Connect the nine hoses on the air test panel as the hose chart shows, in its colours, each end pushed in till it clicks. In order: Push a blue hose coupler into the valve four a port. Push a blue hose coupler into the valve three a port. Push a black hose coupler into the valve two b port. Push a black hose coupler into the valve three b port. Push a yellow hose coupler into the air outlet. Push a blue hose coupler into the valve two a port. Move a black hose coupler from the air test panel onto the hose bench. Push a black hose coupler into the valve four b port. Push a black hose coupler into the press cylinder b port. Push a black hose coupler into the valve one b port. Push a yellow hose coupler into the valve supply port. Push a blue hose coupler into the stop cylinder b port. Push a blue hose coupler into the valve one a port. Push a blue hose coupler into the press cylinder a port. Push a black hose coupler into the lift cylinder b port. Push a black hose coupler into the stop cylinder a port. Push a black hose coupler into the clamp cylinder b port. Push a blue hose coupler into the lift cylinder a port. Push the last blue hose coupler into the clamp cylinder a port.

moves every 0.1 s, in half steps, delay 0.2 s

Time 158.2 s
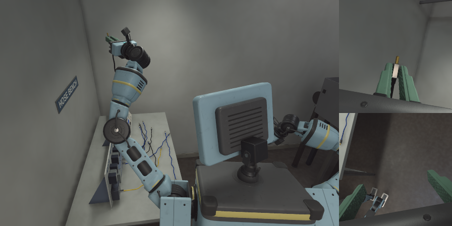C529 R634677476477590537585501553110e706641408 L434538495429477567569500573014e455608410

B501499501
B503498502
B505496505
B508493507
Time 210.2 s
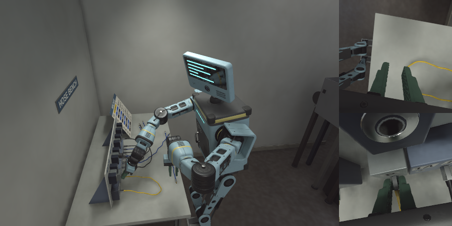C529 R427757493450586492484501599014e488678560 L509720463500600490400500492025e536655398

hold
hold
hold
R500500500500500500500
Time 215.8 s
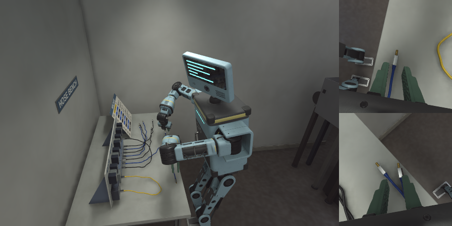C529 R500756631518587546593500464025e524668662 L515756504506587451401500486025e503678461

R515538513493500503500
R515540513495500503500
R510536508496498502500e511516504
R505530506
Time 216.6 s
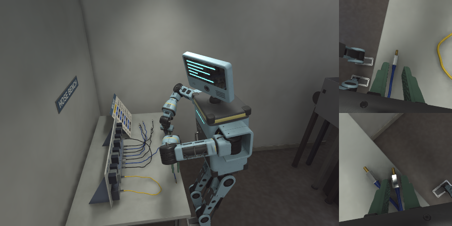C529 R504769634516589542593500464022e527673663 L515756504506587451401500486025e503678461

R500502500500500500478
R498500501
R496500502
hold
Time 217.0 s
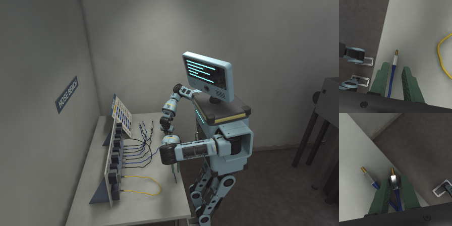C529 R504770634516589542593500464015e527673663 L515756504507587451401500486025e503678461

hold
hold
hold
R498490496 L500508496
R496476491500498500500 L500516491
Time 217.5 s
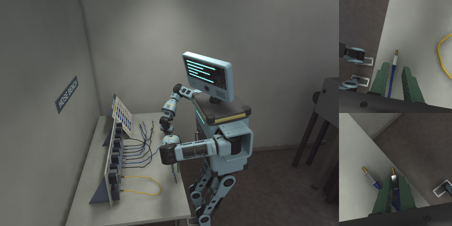C529 R504770634516589542593500464014e527673663 L515756504507587451401500486025e503678461

R491456484500494500500 L502528486500498500500
R486440480500490500500 L501534484
R478436475502484499500 L501536484500498500500
R471436471502476499500 L500532487
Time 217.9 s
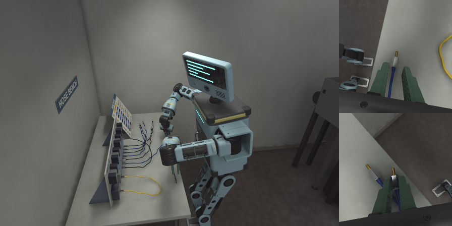C529 R502763632515590542594500467014e528671664 L515760502507587451401500485025e504681459

R466440469504468498500 L501526493
R463444468504464500500 L502522495
R460450466504462500500e468482484 L501516497
R460454466504460500500 L499512498
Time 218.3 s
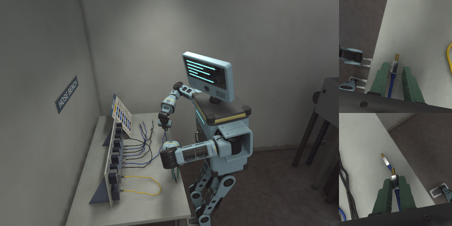C529 R495749626506589546599500487014e525668662 L515766499507587451401500485025e505685458

R461460467504460500500
R465464472504464500500 L500502500500500500475
R475474479503474501500
R483484486503482501500
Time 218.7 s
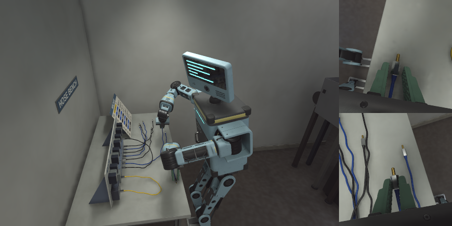C529 R486739618491587548598500519014e519665659 L515769499507587451401500485022e505685458

R490494493
R497498497500498500500
hold
hold
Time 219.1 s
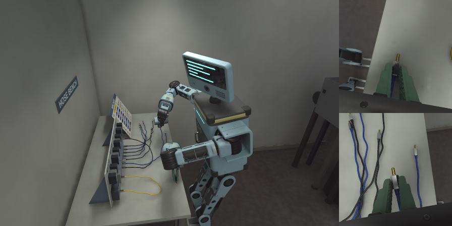C529 R484737616487586548596500527014e517664658 L515769499507587451401500485014e505685458

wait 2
L496492506500504500500
L488482512500510500500
L472470520500522500500
L454462524500534500500
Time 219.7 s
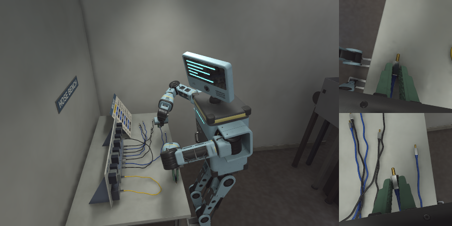C529 R484737616487587548596500527014e517664658 L514767500506587450401500487014e504684459

L434458524500544500500
L421460519499552498500
L411468512497556499500
L400472508498558501500
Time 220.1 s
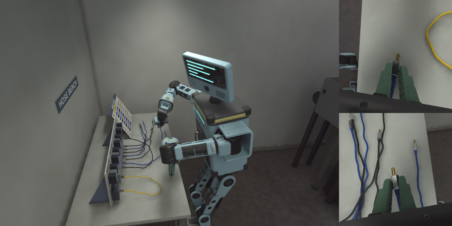C529 R484737616487587548596500527014e517664658 L503759505493587451401500514014e503676464

L393476507500558500500
L386478506500558500500
L385484504500558500500
L389488503500556500500
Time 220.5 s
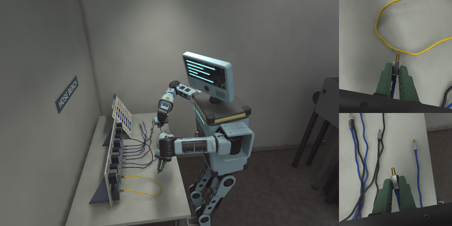C529 R484737616487587548596500527014e517664658 L478753507471586459419501559014e502667463

L391492502500558500500
L395496502502558499500
L399504500502556499500
L406510497500552500500
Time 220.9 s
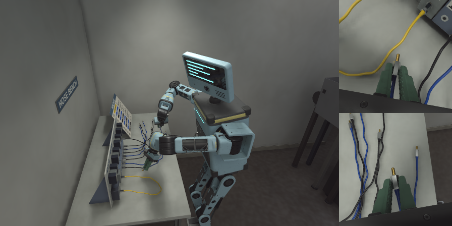C529 R484737616487587548596500527014e517664658 L457751508458586472446501584014e502664460

L422516494500542500500
L438518495502530499500
L459516497502518499500
L478512499501510502500
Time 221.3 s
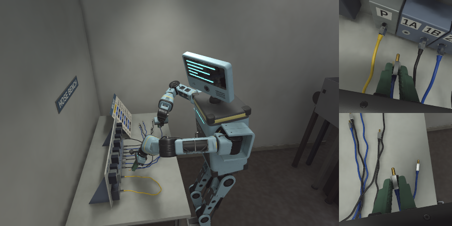C529 R484737616487587548596500527014e517664658 L438753507451587489478501598014e502668458

L491506500
L498502501
hold
hold
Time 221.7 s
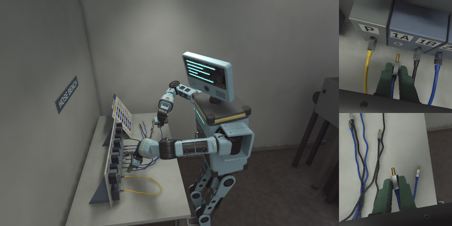C529 R484737616487587548596500527014e517664658 L433755507450586492485500599014e502669458

hold
L494500496
L488500492
L483500492
L481500493499502503500
